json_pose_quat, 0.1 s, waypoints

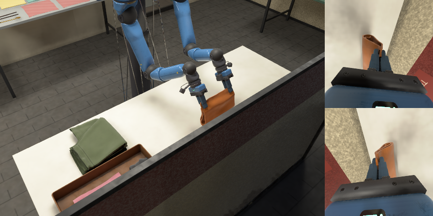R 659 -171 189, 60 -5 -80, -79 6 -61, 7. L 674 42 188, 61 -5 -79, 79 -6 61, 8. Base. Camera 1312 -1109 1246, -52 50 -69, 69 72 0
{"right": {"position": [0.659, -0.171, 0.189], "rotation": [0.218, -0.644, 0.695, -0.234], "gripper": 0.007}, "left": {"position": [0.674, 0.042, 0.188], "rotation": [0.238, 0.696, 0.641, 0.217], "gripper": 0.008}, "base": [0.000, 0.000, 0.000]}

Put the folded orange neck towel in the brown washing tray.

{"right": {"position": [0.658, -0.171, 0.213], "rotation": [0.215, -0.644, 0.696, -0.234], "gripper": 0.005}, "left": {"position": [0.673, 0.042, 0.212], "rotation": [0.232, 0.696, 0.644, 0.216], "gripper": 0.006}}
